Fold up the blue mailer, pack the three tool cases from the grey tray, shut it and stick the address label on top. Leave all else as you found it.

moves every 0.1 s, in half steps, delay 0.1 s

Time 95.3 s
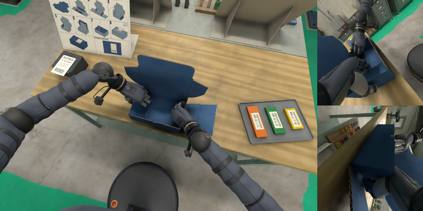C567 R528664315532561572408500540000t515533623i520546624m504548624r487548623l473550609e583620210 L476657318505600499404505528045t515482624i521423625m504421626r488426622l472425609e387610283

L501504502501500511500t500497500i500501500m500503500
L501506502503500516500t500494499i500502500m500503499r500502499
L499504503506500517500
L499504503506500517500t500493499i500504500m500504500l500502500
L499504503505500520500m500504500
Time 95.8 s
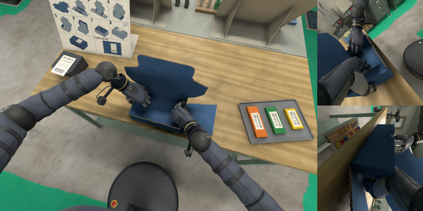C567 R528664315532561572408500540000t515533623i520546624m504548624r487548623l473550609e583620210 L475657318495600501404495528041t515479624i521424625m504423625r488428621l472425609e389609285

L501506502506500522500i500504500m500504500l500502500
L501508502506500522500t500495499i500504499m500505499l500503500
L498510501506500522500i500504499
L498512501507500523500t500494499i500504499m500504499
L499508503505500520500t500494499l500501500
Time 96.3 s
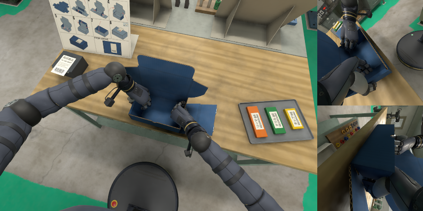C567 R528664315532561572408500540000t515533623i520546624m504548624r487548623l473550609e583620210 L474659319473596508408472527031t515474623i521428625m504428625r488428621l472429609e396607290

L499504503502500510500t500495499i500503500m500503500l500501500
Rt502515495m500497499r501500500 L496500502502500504500t500494499i500503500l500502500
L496498502t500493499i500504500m500504500
L495498503t501492499i500505499m500505499
L495496503499500503500t501492499i500507499m500507499r500501500l500502500
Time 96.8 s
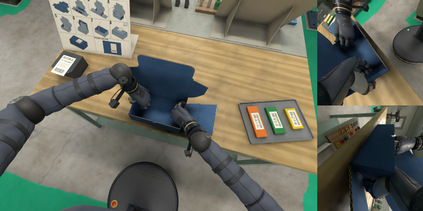C567 R528664315532561572408500540000t515534623i520547624m504548625r487549623l473550609e583620210 L473659319467594510410465527027t515471623i521430625m504428625r488428621l472431609e397606291

L493494503t501491498i500509498m500508498
L493490503499500498500t501490497m500509497l500502500
L491488504500500496500t501488497i499510498m501510497r500501500l501502500
Li499510498
Lt501487496i499511497r500501500
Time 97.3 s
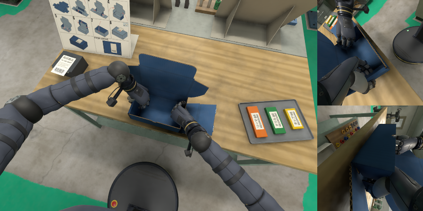C567 R528664315532561572408500540000t515534623i520546624m504548625r487550623l473550609e583620210 L472657319468594510410467527023t516468623i521432625m504430625r488430621l472434609e395605291

Lt501486495i500512497m500510497r500501500l500501500
Lt501484495i500512497r500502500
Lt501483494i500512497m500510497
Lt501482494i499513497r500502500
hold
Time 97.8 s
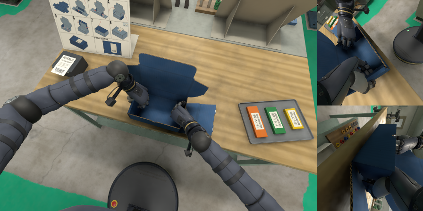C567 R528664315532561572408500540000t515534623i520546624m504548625r487550623l473550609e583620210 L472657319468594510410467527021t516468623i521433625m504431625r488432621l473435609e395605291

Lt502480493i499514496m500511497r500502500
Rm501495497r500499500
Lt502478491i500515495m500511496r500502500
Lt502477491i500516495m501513496r500502500l500502500
hold
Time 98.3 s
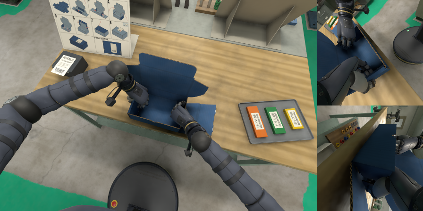C567 R528664315532561573408500540000t515534623i520546624m505548625r487550623l473550609e583620210 L472657319468594510410467527019t515467623i520434625m504432625r488434621l473435609e395605291

Lr500502500
hold
Lt502480492i500512496r500502500l500501500
Lm500506498r500502500l500502500
Lt502481493
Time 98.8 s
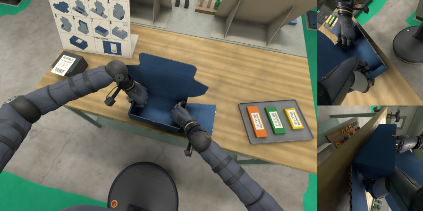C567 R528664315532561573408500540000t515534623i520546624m505548625r487549623l473550609e583620210 L471657320468594510410466527007t515462622i521440623m505440623r488437621l472437609e395605291

Li499510497r500502500l500502500
Lt502480492m500505499r500502500
L504498500497500493500i499511497m500506499l500502500
L501498502493500481500i499512496m500507498r500502499
L498498501492500475500t503479491i499512496m500507497l500502500
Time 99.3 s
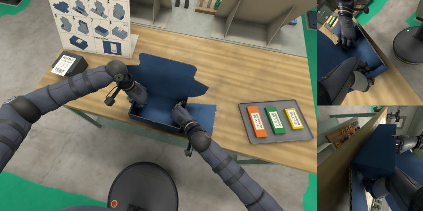C567 R528664315532561573408500540000t515534623i520546624m505548624r487549623l473550609e583620210 L471657320469595509409468527006t515462622i521441624m505441624r488440621l472440609e395605291

L496498502493500472500i499513495r500502500
L496500502492502473500m500508496r500501500
L496502502492500475500t503480492
L496500502492500475500r500502499
Rt504515495i500491496m500496498r499500500 L496500502492500475500l501502499
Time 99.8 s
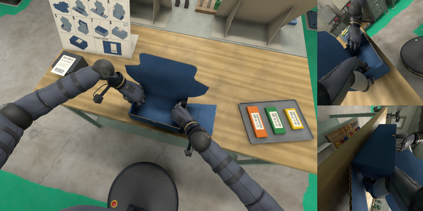C567 R528664315532561573408500540000t515534623i520546624m505548624r487549623l473550609e583620210 L471657320494600502404494529004t515460622i520441624m504441624r488440621l472442609e387608285

L496502502496500482500
L499502503498498492500
L501500502499498498500
L501498502
Lt502484494i500512496l500503499
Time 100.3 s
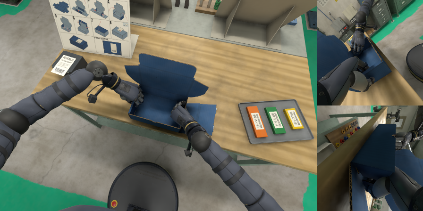C567 R528664315532561573408500540000t516534623i522546624m505548625r486550624l473550609e583620210 L471657320507600498405507529004t515460622i520441624m504441624r488440621l472441609e384609282

L501502502t501493497i500505498m500504498r500501500l500501500
L501506502t500501500i500499500m500499500r500499500l500499500
L503508505512500497500t500502500i500498500m500498500r500498500l500498500
L504508509530500493500t500502500i500497500m500497500r500497500l500497500
L503508512538498491500t500502500i500497500m500496500r500496500l500496500
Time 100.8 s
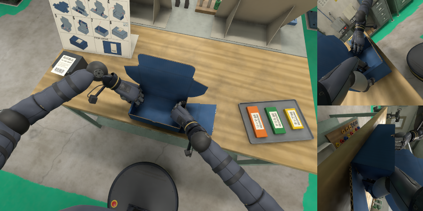C567 R528664315532561573408500540000t516534623i522546624m505548625r486550624l473550609e583620210 L471658321508600505405507530009t516463623i521439625m504439625r488439621l472439609e382610280

Rr501499499 L504506514540498492500m500497500r500498500
L507506514542498491500i499500500m500499500r500499500
L506508513542498491500t500504501i500499500m500499500r500499500l500496500
L504506514540498492500t500505501
L505504515540500492500
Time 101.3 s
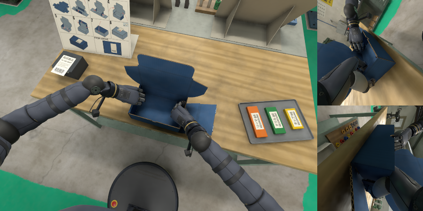C567 R528664315532561573408500540000t516534623i522546624m505548625r487550623l473550609e583620210 L472659325516591539405503530013t516465623i520437625m504436624r488436621l472435609e377612274

L505504515540500492500t500504501i501499501m500499501r500499501
L504504514540498492500t500501501m500500501r500500501l500502500
L504508509528498493500t500497501i500504501m500504501r500504500l500505500
L502516504i500506500m500505500r500505500l500505500
L502520504t500495500i500507500m500506500r500505500l500506500
